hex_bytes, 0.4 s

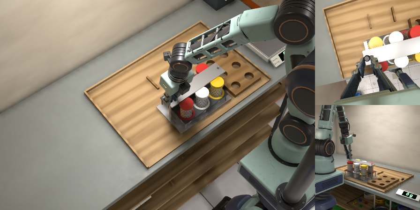R -6 1123 785, -13 98 17, 79 0 62, 20. Base. Camera 1286, -4 83 56, 100 5 0

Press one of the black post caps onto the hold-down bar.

8098027D481980180BBE1800800800
